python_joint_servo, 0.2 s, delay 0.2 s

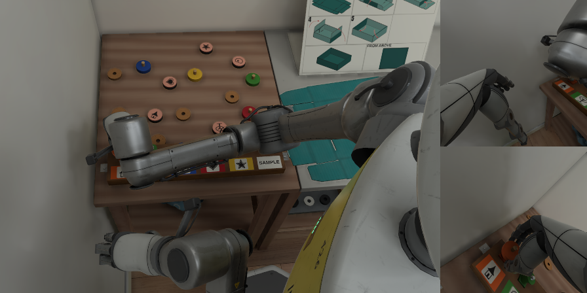R joints 27 18 -45 101 -5 -103 83, 606 -146 848, 0 0 -100, 81 -59 0, 40, tips 14 22 134, 26 78 136, 7 78 135, -11 47 60. L joints 2 7 -57 134 -34 -105 80, 410 47 926, 19 -29 -94, -86 -51 -2, 104, tips 9 10 133, 25 -112 135, 6 -113 135, -11 -113 131. Torso joints 791. Base. Camera 202 209 1718, 19 -48 -86, -88 -47 7
right.servo_j([0.472, 0.315, -0.788, 1.755, -0.092, -1.794, 1.456])
right.gripper.move(0.040)
right.move_thumb(0.014, 0.022, 0.134)
right.move_index(0.026, 0.078, 0.136)
right.move_middle(0.007, 0.078, 0.135)
right.move_ring(-0.011, 0.047, 0.060)
left.servo_j([0.030, 0.122, -0.986, 2.332, -0.588, -1.830, 1.390])
left.gripper.move(0.104)
left.move_thumb(0.009, 0.010, 0.133)
left.move_index(0.025, -0.112, 0.135)
left.move_middle(0.006, -0.113, 0.135)
left.move_ring(-0.011, -0.113, 0.131)
torso.move(0.791)
base.move(0.000, 0.000, 0.000)

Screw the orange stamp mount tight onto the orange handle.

right.servo_j([0.482, 0.635, -0.874, 1.922, 0.289, -1.247, 0.877])
right.gripper.move(0.046)
right.move_thumb(0.013, 0.018, 0.134)
right.move_index(0.026, 0.083, 0.136)
right.move_middle(0.007, 0.083, 0.135)
left.servo_j([0.029, 0.123, -0.985, 2.331, -0.587, -1.828, 1.391])
